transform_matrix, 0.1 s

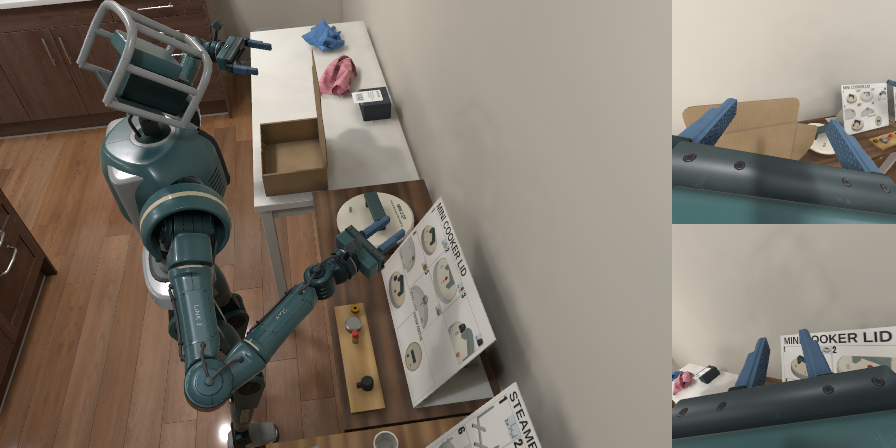R 477 -298 330, 94 35 8, 35 -93 -13, 37. L 359 435 399, 82 -57 -7, -57 -81 -13, 110. Base. Camera 132 -1039 1196, 19 67 -72, 94 -32 -5
right matrix: -0.026 0.353 0.935 0.477 -0.153 -0.926 0.346 -0.298 0.988 -0.134 0.078 0.330; gripper: 0.037
left matrix: -0.018 -0.569 0.822 0.359 -0.148 -0.811 -0.565 0.435 0.989 -0.132 -0.069 0.399; gripper: 0.110
base: 0.000 0.000 0.000

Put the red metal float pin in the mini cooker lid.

right matrix: 0.160 0.180 0.971 0.463 -0.122 -0.972 0.200 -0.321 0.980 -0.150 -0.133 0.274
left matrix: -0.018 -0.569 0.822 0.359 -0.148 -0.812 -0.565 0.435 0.989 -0.131 -0.070 0.398
